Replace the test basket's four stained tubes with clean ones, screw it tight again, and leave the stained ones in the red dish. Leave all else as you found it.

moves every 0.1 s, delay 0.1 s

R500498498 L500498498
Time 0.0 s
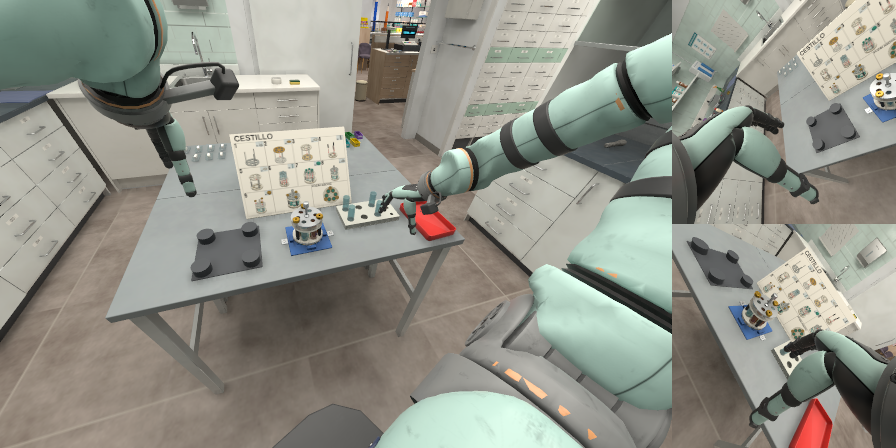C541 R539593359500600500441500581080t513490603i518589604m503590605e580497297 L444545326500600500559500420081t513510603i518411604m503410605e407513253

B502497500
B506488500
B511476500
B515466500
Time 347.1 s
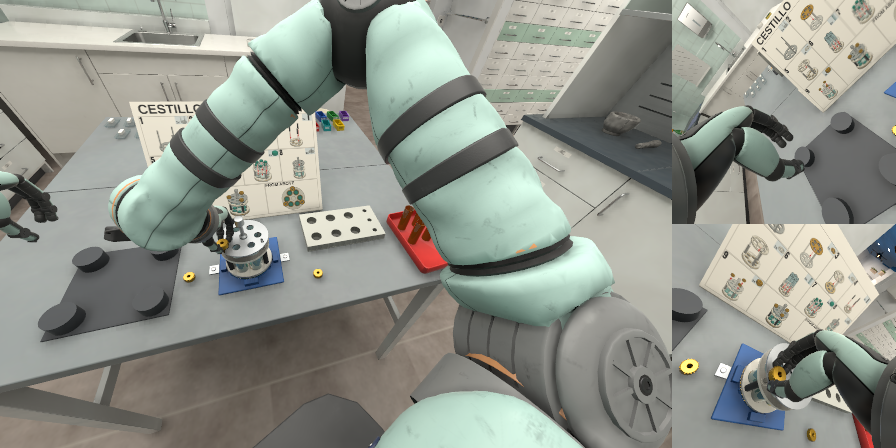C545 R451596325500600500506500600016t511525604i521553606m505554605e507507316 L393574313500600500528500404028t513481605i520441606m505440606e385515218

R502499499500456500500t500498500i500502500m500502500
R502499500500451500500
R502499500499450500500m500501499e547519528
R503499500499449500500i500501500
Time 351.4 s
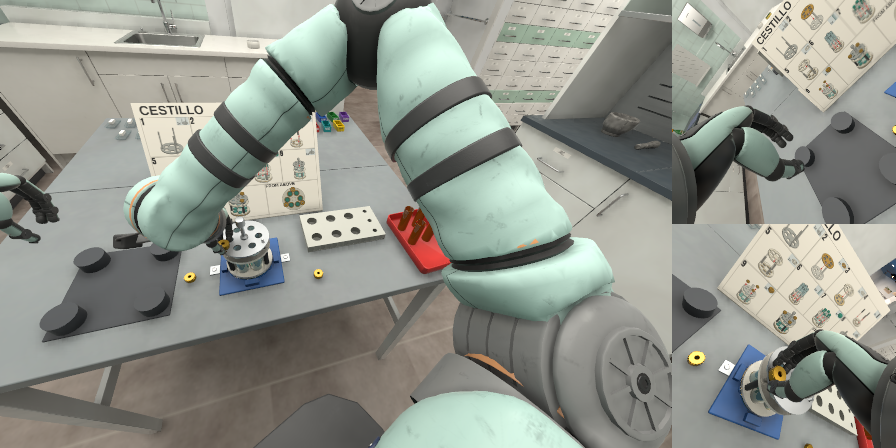C545 R451596325501600500485500599018t511524604i521554606m504555606e510507319 L393574313501600500528500404028t513481605i520441606m505440606e385515219

R502499500500450501500t500498500m500502500
R502499500500450500500
R502499500499450500500i500501500
R501499500499453501500t501499500m500500499e531511510
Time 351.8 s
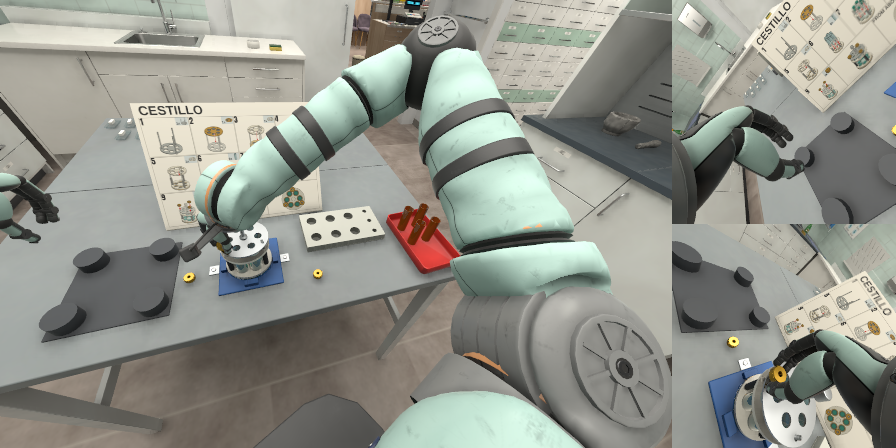C545 R451596325501600500421501561021t511523604i521556606m504558606e529515331 L393574313500600500528500404028t513481605i520441606m505440606e385515218

R501499500499456501500m501499499
R501498500499458500500e513512506
R499498501500460501500e513533513
R499498501499464501500e510542514
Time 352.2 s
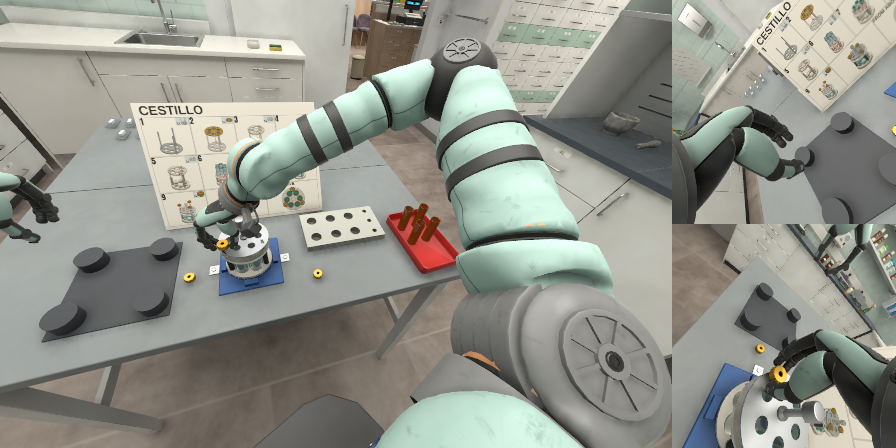C545 R451596325501600501400501499022t512522604i521557606m505557605e539519334 L393574313500600500528500404028t513481605i520441606m505440606e385515219

R501498501499478501500
R501498499499492501500
hold
hold
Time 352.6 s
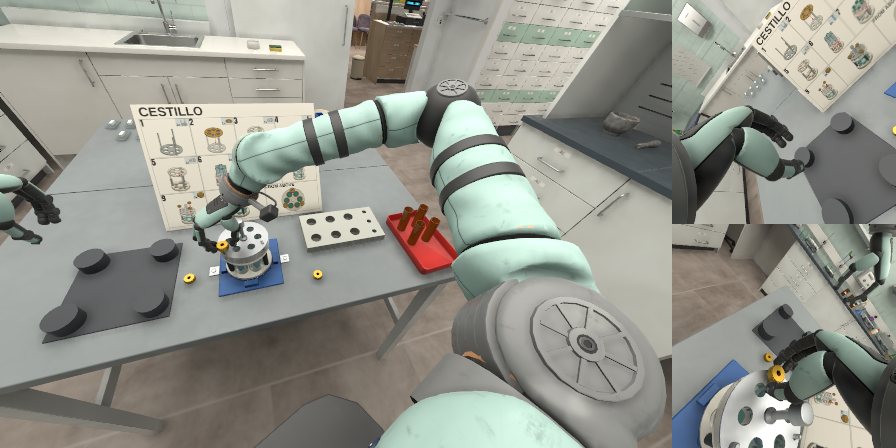C545 R451596326500600500404500472022t512522604i521557606m505557605e542531338 L393575313500600500528500404028t513481605i520441606m505440606e385515218

hold
hold
hold
R500500499
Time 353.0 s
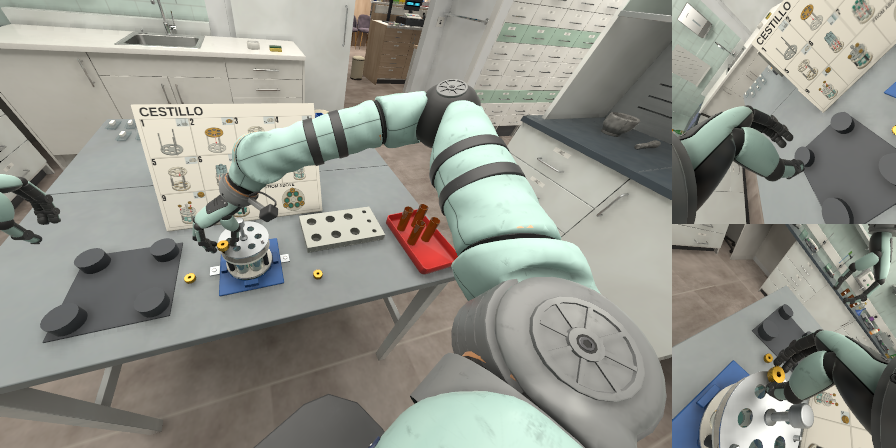C545 R451596326500600500404500472022t512522604i521557606m505557605e542531338 L393575313500600500528500404028t513481605i520441606m505440606e385515219

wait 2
R501498499
hold
Rt501505500i499495499m500495500
hold
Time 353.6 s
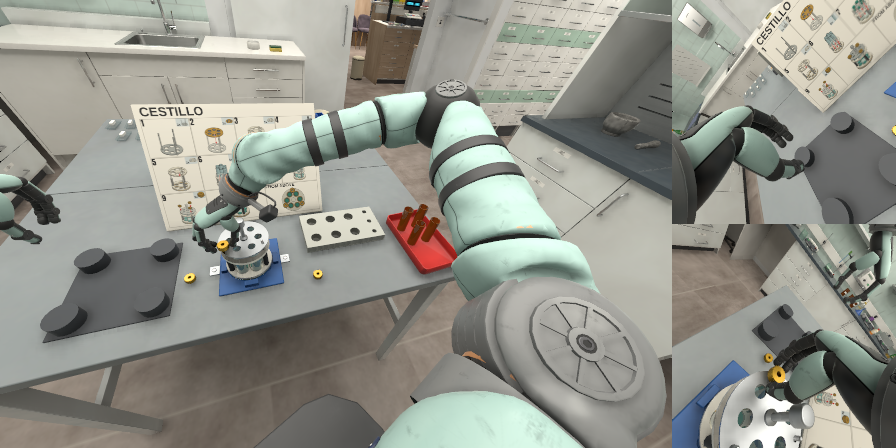C545 R450596326500600500404500472022t512522604i520556606m505557605e542531338 L393575313500600500528500404028t513481605i520441606m505440606e385515219

R501499499500501500500i500496500m500496500
Rt500503499i500498499m500500499
R501499499500510500500t501507498i499496499m500498499
R500499499500526500500t501510497i499495498m500497498
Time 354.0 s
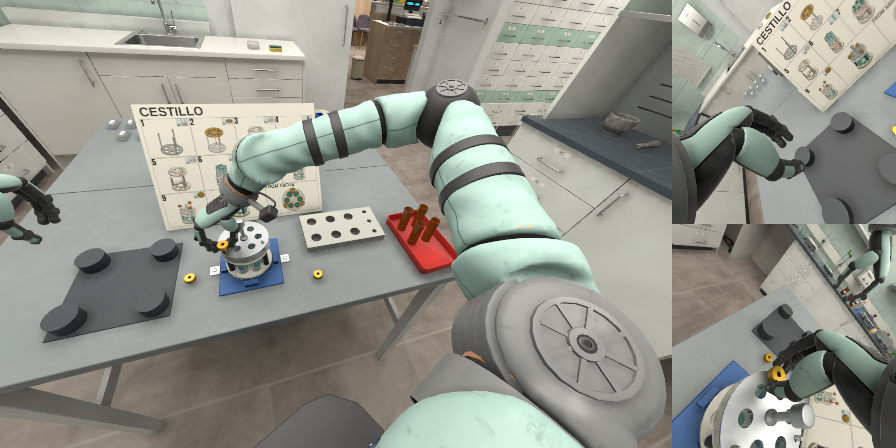C545 R451597326500600500403500475017t512524605i520554605m506554605e542531338 L393575313500600500528500404028t513481605i520441606m505440606e385515219

R501499498500537500500e488468489
R501498497500541500500t502510497i499494498m500496498
R500498498500542500500
R499498499500544500500t503509498
